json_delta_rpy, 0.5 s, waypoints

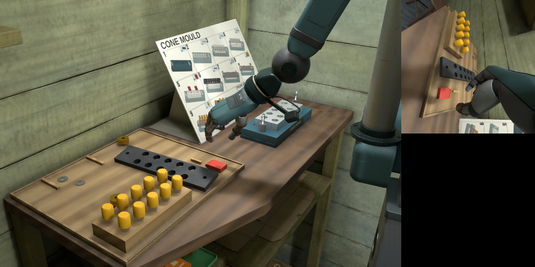R 8 493 97, 37 30 -88, -64 77 0, 21, tips 15 21 124, 15 72 125, 6 43 74. Base. Camera -774 190 515, 82 37 -44, 42 -91 1

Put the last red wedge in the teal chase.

{"arm": {"position": {"x": 0.4, "y": 0.5, "z": -0.4}, "rotation": {"roll": -0.4, "pitch": -0.3, "yaw": 0.0}, "thumb": {"thumb_x": 0.1, "thumb_y": 0.0, "thumb_z": 0.0}, "index": {"index_x": 0.6, "index_y": -0.3, "index_z": 0.0}, "middle": {"middle_x": -0.3, "middle_y": 0.0, "middle_z": 0.6}}, "base": {"forward": 60.6, "left": 3.6, "turn_left": 7.0}}
